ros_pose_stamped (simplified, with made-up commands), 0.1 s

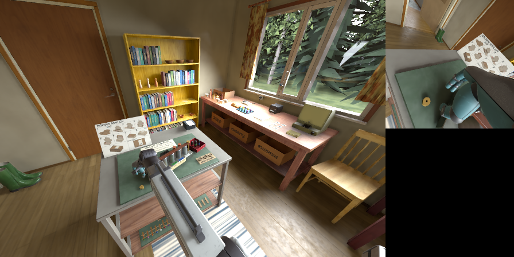R 664 23 134, 0 -1 -100, 96 29 0, 37, tips 15 21 121, 24 73 123, 7 74 123, -9 32 78, -18 32 70. Base. Camera 24 115 797, 67 -54 -51, -63 -78 0
pose: {position: {x: 0.6635, y: 0.0229, z: 0.1337}, orientation: {x: 0.596, y: 0.803, z: -0.004, w: 0.004}}
gripper: {position: 0.0373}
thumb: {thumb_x: 0.0146, thumb_y: 0.0212, thumb_z: 0.1215}
index: {index_x: 0.0237, index_y: 0.0735, index_z: 0.1232}
middle: {middle_x: 0.0065, middle_y: 0.0736, middle_z: 0.1228}
ring: {ring_x: -0.0090, ring_y: 0.0315, ring_z: 0.0782}
little: {little_x: -0.0183, little_y: 0.0324, little_z: 0.0697}
base: {forward: 0.0000, left: 0.0000, turn_left: 0.000}

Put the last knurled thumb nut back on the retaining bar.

pose: {position: {x: 0.6621, y: 0.0337, z: 0.1051}, orientation: {x: 0.582, y: 0.813, z: 0.000, w: 0.005}}
gripper: {position: 0.0377}
thumb: {thumb_x: 0.0147, thumb_y: 0.0207, thumb_z: 0.1215}
index: {index_x: 0.0237, index_y: 0.0734, index_z: 0.1232}
middle: {middle_x: 0.0066, middle_y: 0.0730, middle_z: 0.1226}
ring: {ring_x: -0.0090, ring_y: 0.0313, ring_z: 0.0776}
little: {little_x: -0.0181, little_y: 0.0327, little_z: 0.0704}
base: {forward: -0.0001, left: 0.0001, turn_left: 0.000}
